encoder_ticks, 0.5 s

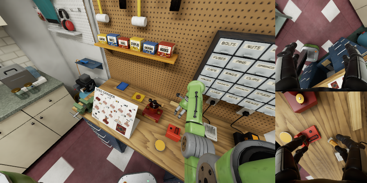R joints 25 -15 94 30 55 -141 90, 472 -376 190, 1 1 -100, 50 -87 0, 80, tips 18 -48 146, 18 48 147, -18 48 147, -18 -48 146. L joints 78 8 89 16 119 149 -130, 179 668 257, 0 0 -100, 99 15 0, 126, tips 18 74 147, 18 -74 147, -18 -74 147, -18 74 147. Torso joints 828. Base. Head -6 44. Camera 113 -7 798, 71 -7 -70, -10 -99 0
2331,1881,3116,2392,2672,449,3069,80,18,-48,146,18,48,147,-18,48,147,-18,-48,146,2938,2134,3065,2231,3406,3739,569,126,18,74,147,18,-74,147,-18,-74,147,-18,74,147,828,0,0,2048,1983,2554

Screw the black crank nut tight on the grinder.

2342,1841,3120,2419,2660,461,3049,80,18,-48,146,18,48,147,-18,48,147,-18,-48,146,2937,2133,3065,2231,3406,3739,569,126,18,74,147,18,-74,147,-18,-74,147,-18,74,147,828,0,0,2048,1982,2554
